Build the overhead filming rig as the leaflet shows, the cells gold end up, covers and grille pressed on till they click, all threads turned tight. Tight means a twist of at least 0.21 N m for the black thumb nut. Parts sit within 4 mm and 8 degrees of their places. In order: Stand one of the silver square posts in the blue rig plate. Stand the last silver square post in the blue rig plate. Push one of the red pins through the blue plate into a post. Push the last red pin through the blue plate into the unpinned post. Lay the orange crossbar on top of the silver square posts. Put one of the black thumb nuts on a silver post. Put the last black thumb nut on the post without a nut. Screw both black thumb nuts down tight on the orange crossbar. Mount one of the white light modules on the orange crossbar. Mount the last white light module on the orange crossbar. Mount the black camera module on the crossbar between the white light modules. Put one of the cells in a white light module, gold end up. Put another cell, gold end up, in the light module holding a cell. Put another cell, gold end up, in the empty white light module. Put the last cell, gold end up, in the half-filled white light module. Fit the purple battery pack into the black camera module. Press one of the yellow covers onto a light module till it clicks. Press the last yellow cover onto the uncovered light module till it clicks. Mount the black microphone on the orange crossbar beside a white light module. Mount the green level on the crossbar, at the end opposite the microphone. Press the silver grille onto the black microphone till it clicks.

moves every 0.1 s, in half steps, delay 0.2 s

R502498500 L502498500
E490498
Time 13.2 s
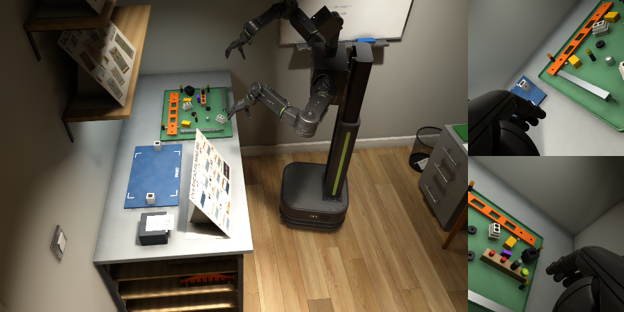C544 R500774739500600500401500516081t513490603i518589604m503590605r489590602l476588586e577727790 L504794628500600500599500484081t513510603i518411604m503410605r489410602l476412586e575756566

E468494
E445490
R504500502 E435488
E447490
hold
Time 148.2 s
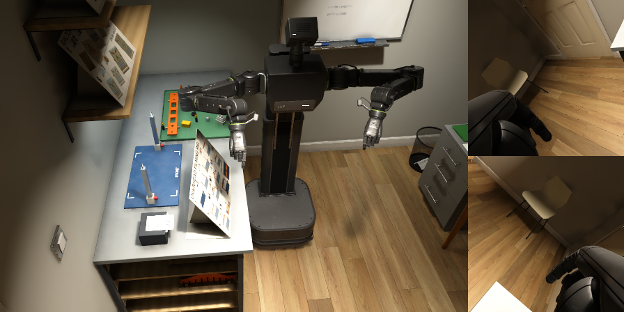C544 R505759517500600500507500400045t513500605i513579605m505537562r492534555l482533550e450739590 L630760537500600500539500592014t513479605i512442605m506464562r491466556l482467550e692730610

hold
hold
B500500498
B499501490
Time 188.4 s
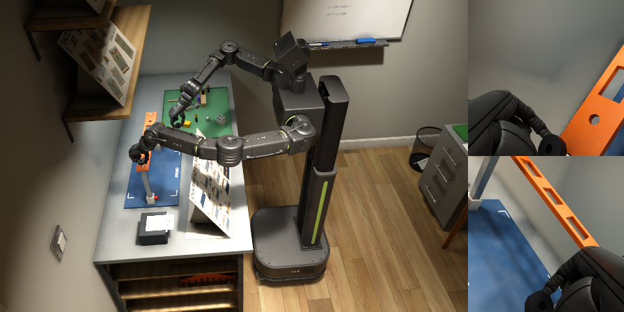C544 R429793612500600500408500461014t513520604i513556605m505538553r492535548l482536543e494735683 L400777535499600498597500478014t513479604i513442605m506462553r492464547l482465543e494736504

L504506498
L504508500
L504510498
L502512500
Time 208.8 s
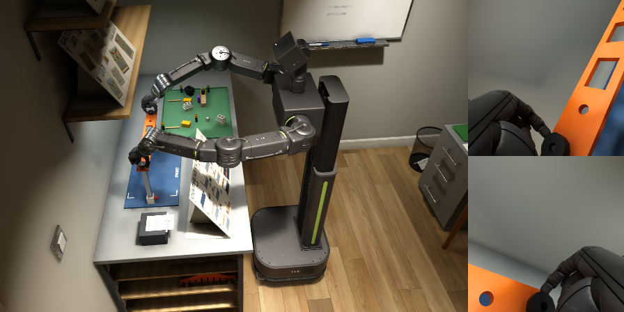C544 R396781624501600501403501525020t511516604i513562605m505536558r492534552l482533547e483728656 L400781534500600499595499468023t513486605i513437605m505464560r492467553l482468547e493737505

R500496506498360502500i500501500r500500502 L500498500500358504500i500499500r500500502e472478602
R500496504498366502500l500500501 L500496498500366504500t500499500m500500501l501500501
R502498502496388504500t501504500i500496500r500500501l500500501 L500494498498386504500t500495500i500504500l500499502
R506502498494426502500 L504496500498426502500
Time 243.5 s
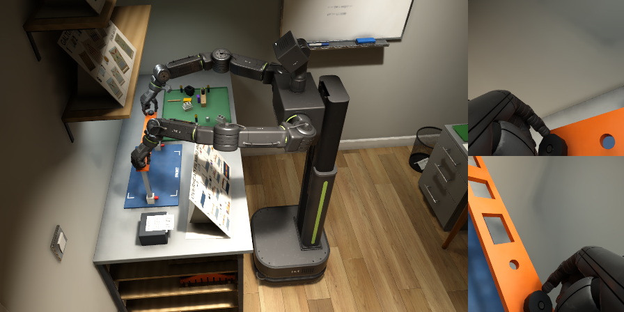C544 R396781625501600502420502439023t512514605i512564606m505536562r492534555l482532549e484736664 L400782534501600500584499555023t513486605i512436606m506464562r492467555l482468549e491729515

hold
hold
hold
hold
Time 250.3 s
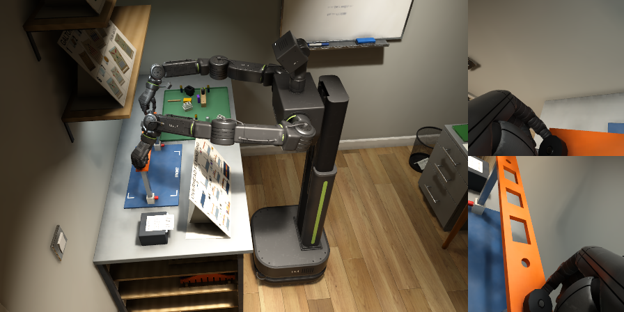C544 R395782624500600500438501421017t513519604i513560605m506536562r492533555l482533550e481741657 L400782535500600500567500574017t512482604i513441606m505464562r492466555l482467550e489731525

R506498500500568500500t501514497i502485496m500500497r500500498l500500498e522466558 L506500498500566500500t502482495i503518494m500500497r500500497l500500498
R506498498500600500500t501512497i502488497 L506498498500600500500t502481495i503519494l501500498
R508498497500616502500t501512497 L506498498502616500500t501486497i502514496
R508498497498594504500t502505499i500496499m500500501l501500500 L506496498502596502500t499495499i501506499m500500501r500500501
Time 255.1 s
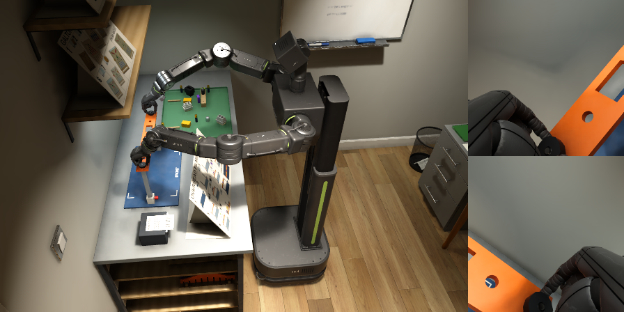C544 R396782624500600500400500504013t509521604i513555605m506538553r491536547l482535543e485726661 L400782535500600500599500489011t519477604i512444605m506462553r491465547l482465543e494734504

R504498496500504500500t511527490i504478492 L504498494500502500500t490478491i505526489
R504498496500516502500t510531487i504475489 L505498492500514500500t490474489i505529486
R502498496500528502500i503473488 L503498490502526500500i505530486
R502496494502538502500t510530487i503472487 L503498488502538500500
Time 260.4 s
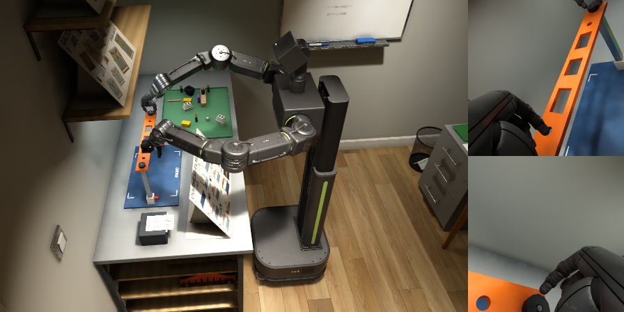C544 R396779624501600500408500540021t512516604i514562606m506537554r491536548l481535544e483725652 L415774544499600500580500440027t512488605i513433605m506464562r492466555l483467550e499734495

R570424497510478503500i499507499m499500504r500500502l501499503 L552506532500532498500
R597440489518460503500t500496500m500500504r500500502 L533502520500520498500
R616472480526444504500l500499502e551446570 L519500511
R614524470534430504500r500500502e538472561
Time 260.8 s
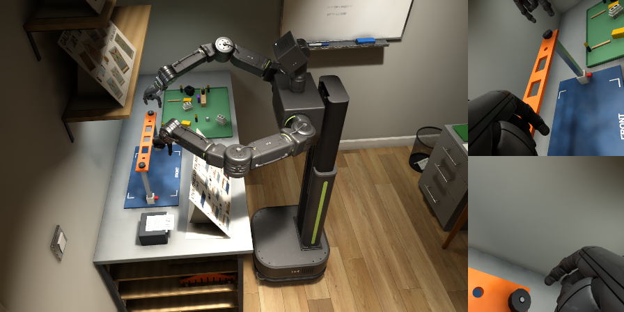C544 R403768623499600503406498534040t513504604i513575605m505537560r492534552l482533548e487718657 L425776550500600499565500424027t512488605i513433605m506464562r492466555l483467550e501735491

R601572463536424505500r500500502l500500501e518510551
R579608460538424503500e495538534
R559630460536426503500r500500501e480564523
R541640463534430505500e471578510
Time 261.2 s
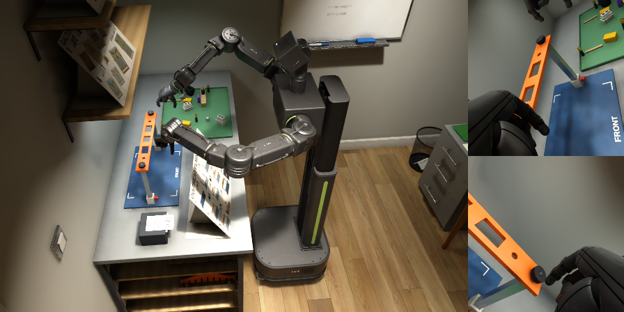C544 R419772619491598520400492497041t513502604i513576605m506537562r492533555l482532550e494711668 L427776551500600500563500422027t512488605i513433605m506464562r492466555l483467550e501736490

R529644464532434504500e466580494
R516642467528440506500e467588490
R506636468526446506500e467594484
R498622474522454506500
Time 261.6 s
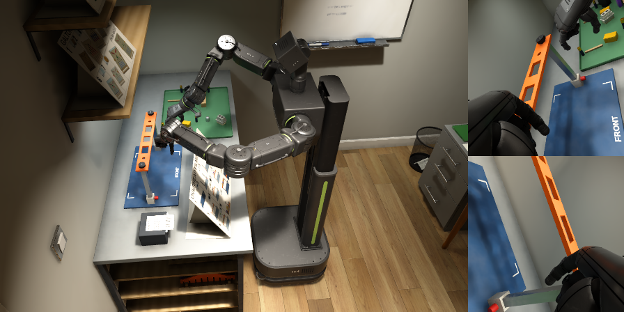C544 R425793614479592533409494459041t513503604i513576605m506537562r492533555l482533550e490722671 L426776551500600500563499422027t512488605i513433605m506464562r492466555l483467550e501736490

R492606477518462503500
R489584483514472503500e483566481
R489564487510478503500e489558487
R492538493e493544491
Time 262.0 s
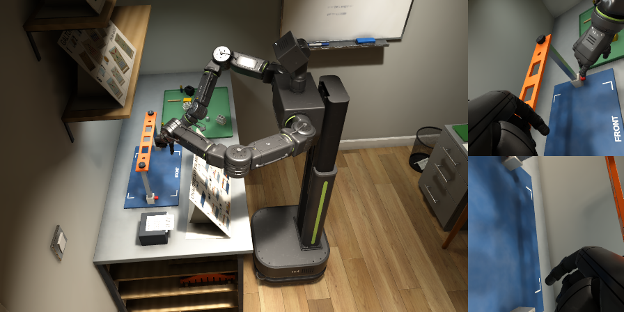C544 R424812610468587537422498437041t513503604i513576605m506537562r492533555l482533550e486735668 L426776551500600499563499422027t512488605i513433605m506464562r492466555l483467550e501736490

hold
R500506500
hold
hold
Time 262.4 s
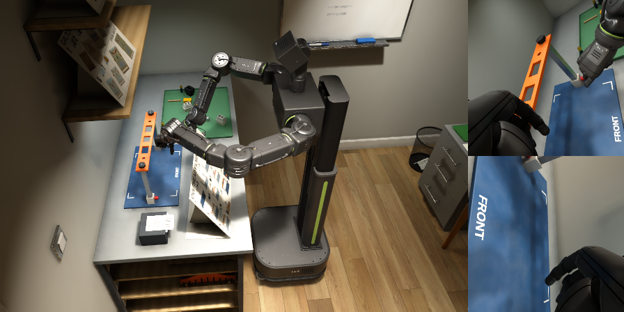C544 R422819609465586538427500432041t513503604i513576605m506537562r492533555l482533550e484742666 L426776551500600499563499422027t512488605i513433605m506464562r492466555l483467550e501736490

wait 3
R500498504 L502498502
hold
hold
R500500502
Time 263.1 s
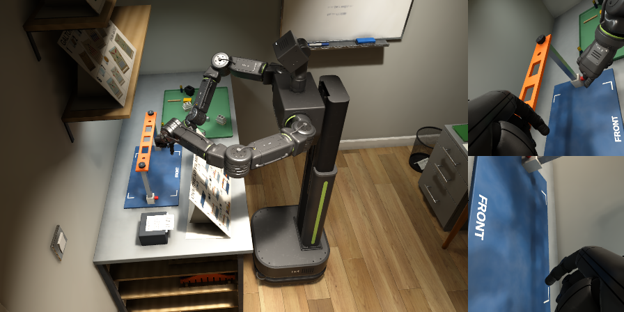C544 R422819609464586537427500431041t513503604i513576605m506537562r492533555l482533550e484742667 L426776551500600500563499422027t512488605i513433605m506464562r492466555l483467550e501736490

hold
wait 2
B500498499
B500491496
B500481491
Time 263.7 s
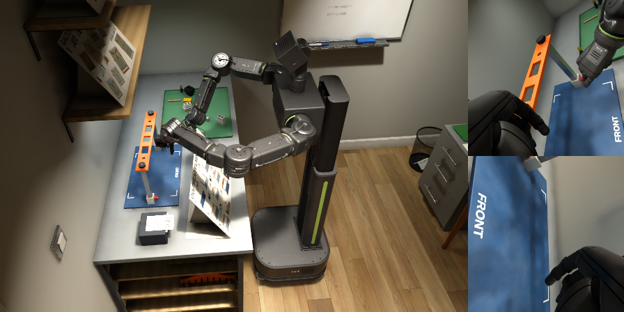C544 R421819609464586537427500431041t513503604i513576605m506537562r492533555l482533550e484743667 L426776551500600500563499422027t512488605i513433605m506464562r492466555l483467550e501736491

R502498506500500500500 B501469485
B501458479
L501498512 B500448475
B500441472
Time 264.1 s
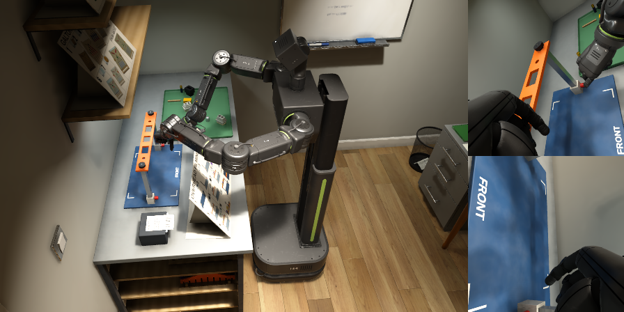C544 R421819619465585539426500433041t513503604i513576605m506537562r492533555l482533550e486743676 L425776561500600500561500421027t512488605i513433605m506464562r492466555l483467550e498735500

B500437470
B500435468
B500434468
B500436469
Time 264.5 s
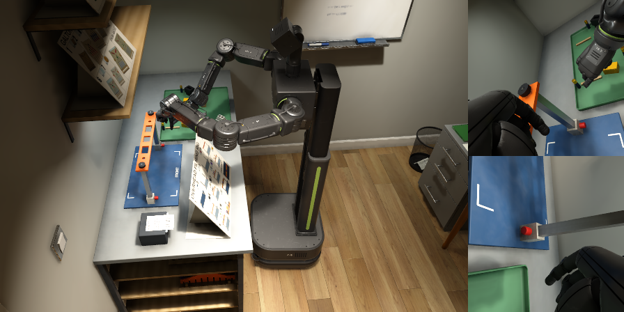C544 R423819656469586541420500439041t513503604i513576605m506537562r492533555l482533550e491742707 L422776598500600499555499416027t512488605i513433605m506464562r492466555l483467550e490735530

B500441471
B500448474
R503498496 B501456478
B501465483
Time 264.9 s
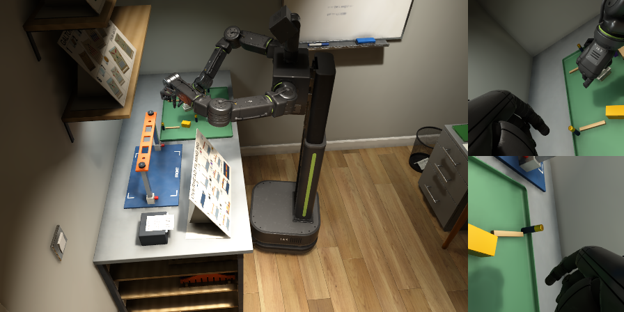C544 R428819696472586544415500447041t513503604i513576605m506537562r492533555l482533550e501742740 L422776639500600499547499412027t512488605i513433605m506464562r492466555l483467550e483736564

B500477489
B500489495
hold
hold
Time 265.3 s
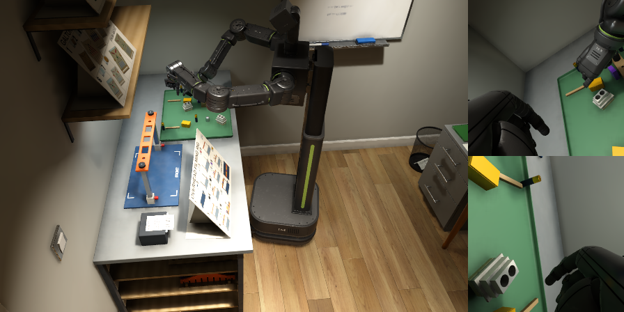C544 R433819719475586545413500451041t513503604i513576605m506537562r492533555l482533550e507742759 L423776662500600499542499409027t512488605i513433605m506464562r492466555l483467550e481736584

hold
hold
hold
hold
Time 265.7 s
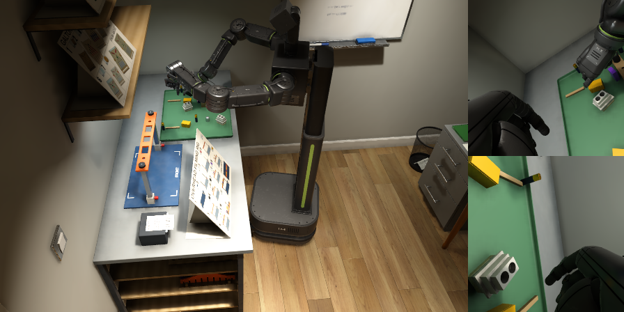C544 R433819719475585545413500451041t513503604i513576605m506537562r492533555l482533550e508742760 L423776662500600500542500409027t512488605i513433605m506464562r492466555l483467550e481736585

hold
hold
L523516504500512500500
L545534512500524500500
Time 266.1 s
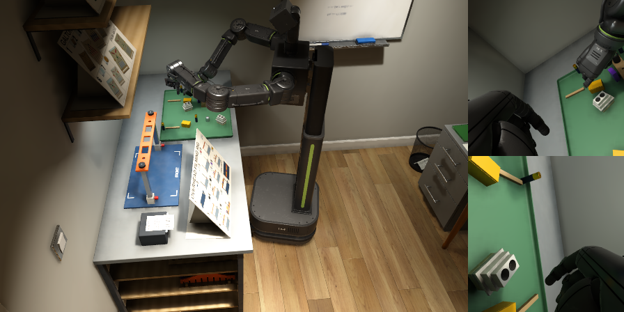C544 R433819720475586545413500451041t513503604i513576605m506537562r492533555l482533550e508742760 L424776663500600499542499409027t512488605i513433605m506464562r492466555l483467550e481736585

L573554522500540500500
L592564526500550500500
L605572530500556500500
L611574531502560500500e499546496
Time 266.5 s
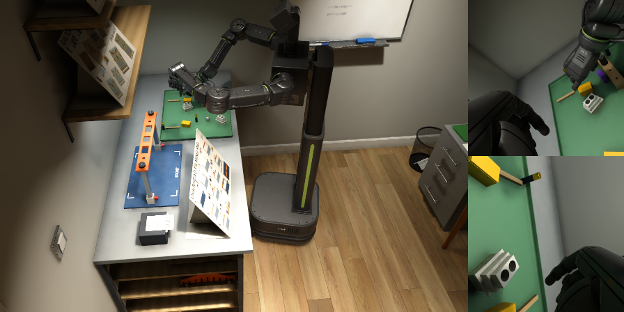C544 R433819720475586545413500451041t513503604i513576605m506537562r492533555l482533550e508742760 L429780664500600499532499405027t512488605i513433605m506464562r492466555l483467550e481738584

L613576533502562500500e498544502
L616576535502562498500e496542511
L616578535500562498500
L614580535500562498500
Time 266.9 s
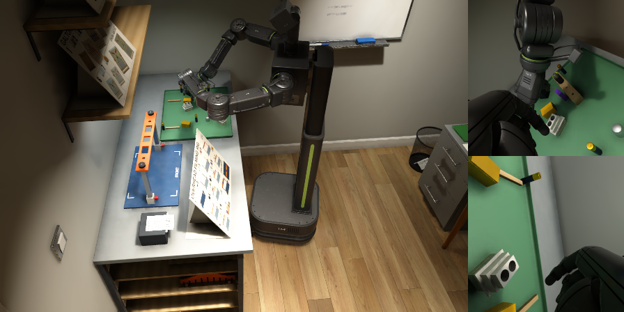C544 R433819720475586545413500451041t513503604i513576605m506537562r492533555l482533550e508742760 L445792669499600500502500400027t512488605i513433605m506464562r492466555l483467550e481745582

L611584531500562498500
L607586530502560498500
L596588526502556500500
L581588522502548500500e497552539
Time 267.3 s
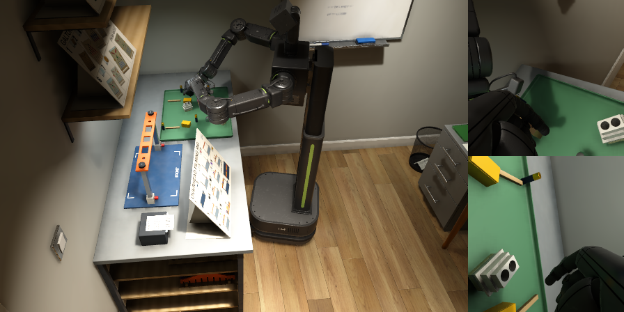C544 R433819720475586545413500451041t513503604i513576605m506537562r492533555l482533550e508743760 L463805674499600499468499405027t512488605i513433605m506464562r492466555l483467550e481752585

L560584516500538500500e498546537
L541576511500528500500e500540533
L523562506
L511548502500508500500
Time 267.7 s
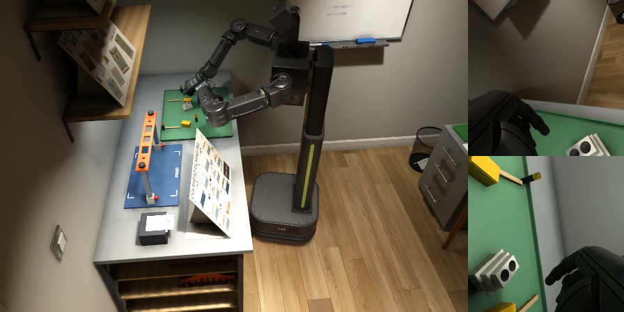C544 R433819720475586545413500451041t513503604i513576605m506537562r492533555l482533550e508742760 L476819678500600500443500418027t512488605i513433605m506464562r492466555l483467550e480761591

L504530499
hold
hold
hold
